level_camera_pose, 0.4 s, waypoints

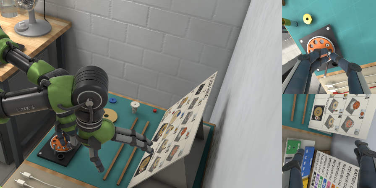R 23 621 511, 62 78 5, 78 -62 5, 126, tips 0 -75 146, 12 74 147, -12 74 147. L -163 809 711, -7 99 11, 66 13 -74, 3, tips 0 11 146, 12 -11 148, -12 -7 146. Camera 854, 7 62 78, 99 -11 0
R506655378562578505578438505126t500500500i500500500m500500500 L459702428493599511566513426003t500500500i500500500m500500500

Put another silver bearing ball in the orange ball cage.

L459703428493599511566513426000t500497499i500505498
